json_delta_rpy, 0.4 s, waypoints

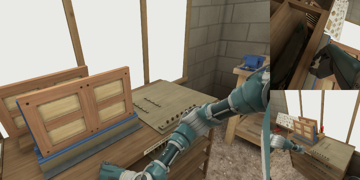R 540 10 11, 66 -64 -38, 70 72 0, 12, tips 15 27 125, 15 66 126, 7 43 74, -10 41 66, -21 39 60. Base. Camera 174 297 567, 53 -73 -43, -83 -55 -8

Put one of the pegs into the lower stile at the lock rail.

{"arm": {"position": {"x": -0.1, "y": -0.1, "z": -1.6}, "grip": 0.09, "thumb": {"thumb_x": -0.1, "thumb_y": 4.0, "thumb_z": 0.0}, "index": {"index_x": 0.0, "index_y": -3.0, "index_z": 0.0}, "middle": {"middle_x": -0.1, "middle_y": 0.1, "middle_z": -0.5}, "ring": {"ring_x": 0.0, "ring_y": 0.0, "ring_z": 0.1}, "little": {"little_x": 0.4, "little_y": 0.1, "little_z": 0.2}}, "base": {"forward": 0.1, "left": -0.1, "turn_left": 0.0}}
